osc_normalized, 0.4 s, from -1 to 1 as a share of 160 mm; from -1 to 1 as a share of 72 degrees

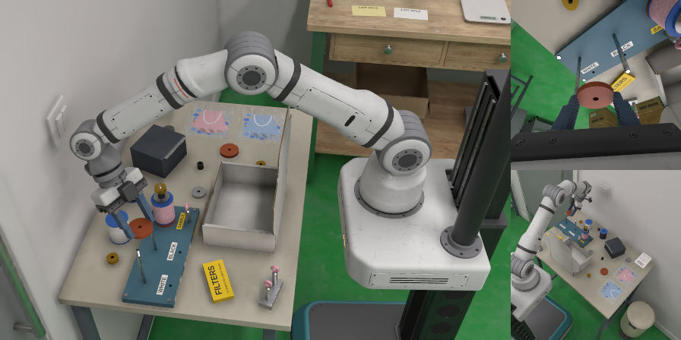R 637 128 174, -37 27 -89, -59 -80 1, 51. Base. Camera 361 985 1182, 1 -72 -70, -100 -2 0

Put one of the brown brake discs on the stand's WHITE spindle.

[0.005, 0.166, -0.013, 0.000, 0.000, 0.000, 0.18, 0.000, 0.000, 0.000]
